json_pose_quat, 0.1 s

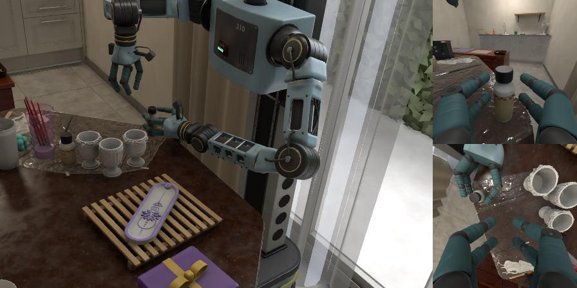R 399 -131 191, 0 0 -100, 84 55 0, 24, tips 19 -20 131, 19 20 131, -19 20 131, -19 -20 131. L 309 -131 64, 24 -97 -10, -97 -24 0, 46, tips 19 31 131, 19 -31 131, -19 -31 131, -19 31 131. Camera 942 1022 786, -52 -67 -52, -82 57 8
{"right": {"position": [0.399, -0.131, 0.191], "rotation": [0.000, -0.475, -0.880, -0.002], "gripper": 0.024, "thumb": [0.019, -0.020, 0.131], "index": [0.019, 0.020, 0.131], "middle": [-0.019, 0.020, 0.131], "ring": [-0.019, -0.020, 0.131]}, "left": {"position": [0.309, -0.131, 0.064], "rotation": [0.413, 0.585, -0.457, 0.528], "gripper": 0.046, "thumb": [0.019, 0.031, 0.131], "index": [0.019, -0.031, 0.131], "middle": [-0.019, -0.031, 0.131], "ring": [-0.019, 0.031, 0.131]}}

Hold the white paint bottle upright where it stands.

{"right": {"position": [0.388, -0.131, 0.188], "rotation": [0.001, -0.252, -0.968, -0.002], "middle": [-0.019, 0.021, 0.131], "ring": [-0.019, -0.021, 0.131]}, "left": {"position": [0.310, -0.130, 0.043], "rotation": [0.412, 0.586, -0.457, 0.527], "gripper": 0.045, "thumb": [0.019, 0.031, 0.132], "index": [0.019, -0.032, 0.131], "middle": [-0.019, -0.031, 0.130], "ring": [-0.019, 0.031, 0.130]}}
